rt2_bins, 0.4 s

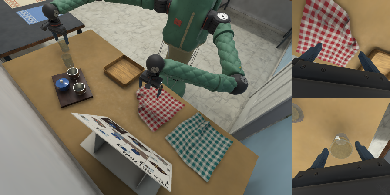R 768 -688 887, 0 0 -100, 18 -98 0, 80. L 813 87 932, 0 0 -100, 0 -100 0, 110. Base. Camera 1325 276 1618, -54 -21 -81, -51 85 12

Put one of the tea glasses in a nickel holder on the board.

0 127 128 121 128 128 128 69 128 128 128 128 128 128 0 128 128 128
